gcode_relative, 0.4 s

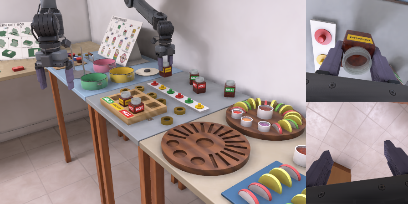R 546 -276 208, 5 0 -100, 49 87 2, 94. L 168 283 86, 0 0 -100, -23 97 0, 50. Base. Camera 1561 -265 573, -86 29 -42, 33 94 -3

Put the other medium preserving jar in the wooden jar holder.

T2 G91 G1 X58.8 Y-53.4 Z15.0 A0.0 B0.1 C0.6 S39.7
